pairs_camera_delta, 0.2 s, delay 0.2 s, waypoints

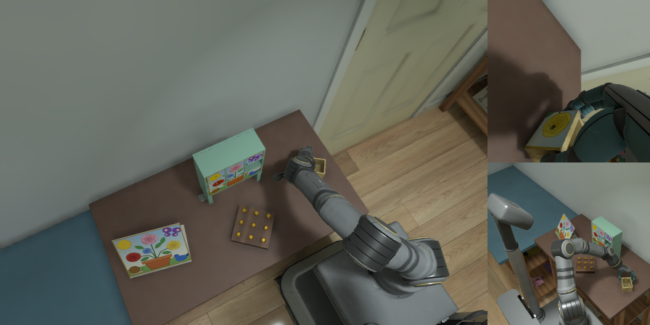R 209 9 1170, 32 43 84, 15 -90 41, 48, tips 13 8 105, 20 68 105, 6 68 105. Base. Camera 1098, 2 -41 -91

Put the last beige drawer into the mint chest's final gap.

position x=+0 y=-5 z=-13 rotation rx=-0.1 ry=-0.3 rz=-0.9 grip=-15 thumb thumb_x=+1 thumb_y=+22 thumb_z=-3 index index_x=-1 index_y=-11 index_z=-1 middle middle_x=+0 middle_y=-12 middle_z=-2
